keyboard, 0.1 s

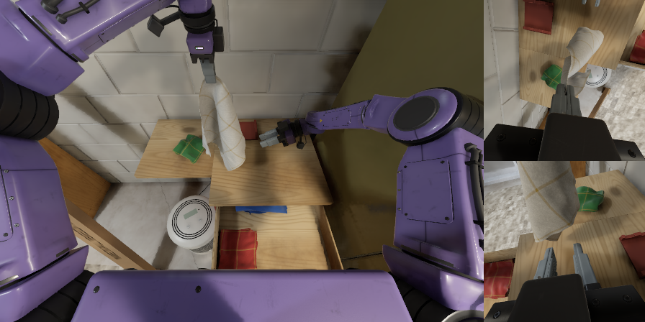R 89 495 460, -88 47 0, 0 0 100, 28. L -86 227 448, 0 98 21, 0 21 -98, 2. Base. Head 0 54. Camera 1531, 0 81 58, 100 0 0

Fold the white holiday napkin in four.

L> x2
